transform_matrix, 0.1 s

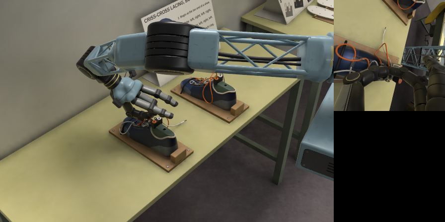R 717 16 118, -58 -28 -76, -78 -4 62, 0, tips 0 -12 159, 30 95 176, 0 8 161, -30 105 172. Base. Camera 60 969 1087, 41 -66 -63, -86 -52 -2
matrix: 0.205 -0.785 -0.585 0.717 -0.960 -0.045 -0.277 0.016 0.191 0.618 -0.763 0.118; gripper: 0.000; thumb: 0.000 -0.012 0.159; index: 0.030 0.095 0.176; middle: 0.000 0.008 0.161; ring: -0.030 0.105 0.172
base: 0.000 0.000 0.000

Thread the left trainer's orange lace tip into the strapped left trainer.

matrix: 0.205 -0.784 -0.586 0.717 -0.960 -0.045 -0.276 0.018 0.190 0.619 -0.762 0.114; thumb: 0.000 0.005 0.147; middle: 0.000 -0.020 0.140; ring: -0.030 0.109 0.170
